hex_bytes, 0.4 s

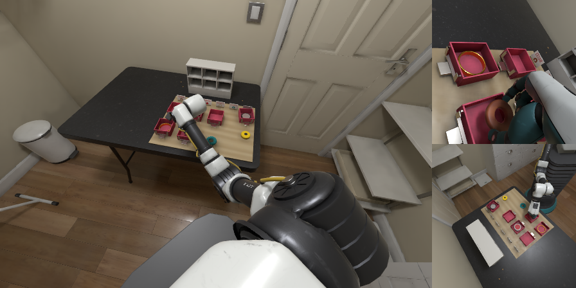R -127 571 551, 0 100 0, -51 0 86, 31, tips 15 14 124, 15 76 125, 6 45 62, -10 43 56, -22 42 50. Base. Head -40 49. Camera 1387, 4 79 61, 100 -5 0

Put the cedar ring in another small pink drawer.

7FD7EF82D800800800D4B800800800800800800800800800800800800800800800800800800800800
